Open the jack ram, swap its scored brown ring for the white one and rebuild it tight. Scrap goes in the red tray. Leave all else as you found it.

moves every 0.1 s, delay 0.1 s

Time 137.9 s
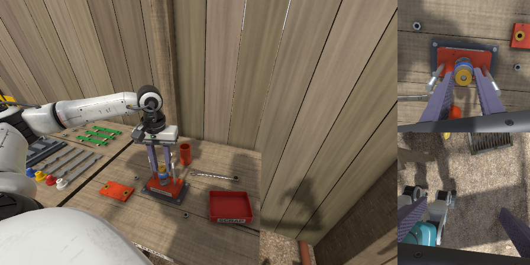C534 R589548229500600500577500437128e615515167 L467608351500600500405500530036e399545319

L500499500500558500500
L500500500500558500500
L500500500500557500500
L500500500500557500500
L500500500500558499500
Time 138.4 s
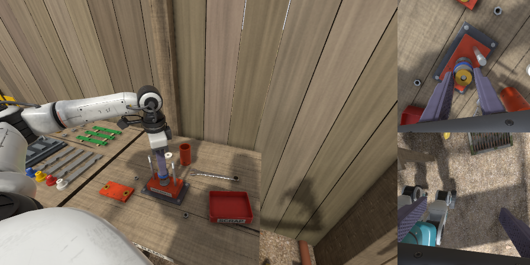C534 R589548229500600500577500437128e615515167 L467608351500600500484500599036e399545319

L500500500500558499500
L500500500500557500500
L500500500500557500500
L500500500500558500500
L500500500500558500500
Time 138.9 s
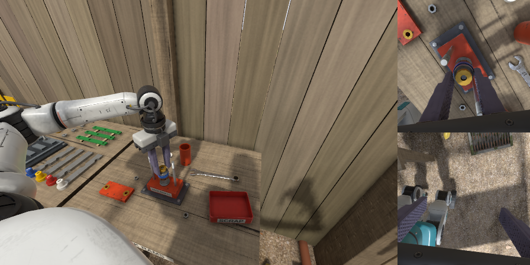C534 R589548229500600500577500437128e615515167 L467608351500600500581500558036e399545319

L500500500500557500500
L500500500500557500500
L500500500500558500500
L500500500500558500500
L500500500500553499464
